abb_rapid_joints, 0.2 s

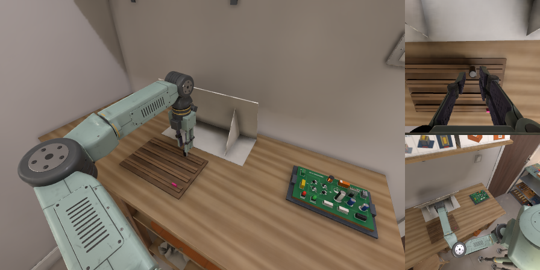R joints -54 99 84 91 80 96 -7, 767 78 77, 0 0 -100, -51 -86 0, 29. Torso joints 618. Base. Camera 242 1 540, 78 1 -62, 1 -100 0
MoveAbsJ [-54.4,99.5,83.8,90.7,80.4,95.8,-6.7], vmax, fine, tool0;
g_MoveTo 28.7;
Set_torso [618.4];
Set_base [0.0,0.0,0.0];

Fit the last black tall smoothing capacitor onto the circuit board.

MoveAbsJ [-54.4,99.2,84.0,90.9,80.6,95.5,-6.8], vmax, fine, tool0;
Set_base [-0.1,-0.2,0.0];
